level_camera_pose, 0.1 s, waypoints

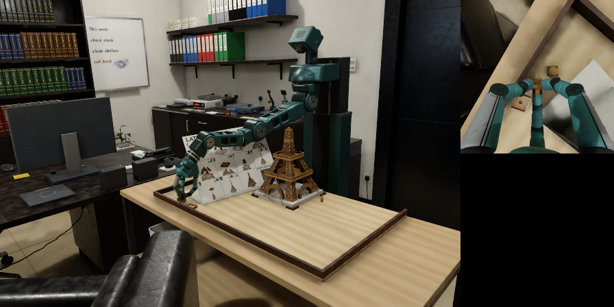R -220 533 1363, -26 96 10, 68 11 73, 14, tips 0 -15 152, 14 8 152, -12 7 152. Base. Camera 594, -1 26 96, 100 4 0
R445633591474596510568511573014t500500500i500500500m500500500 B500500500

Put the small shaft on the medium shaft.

R445632591474596510568511573001t500515492i482489489m517490489
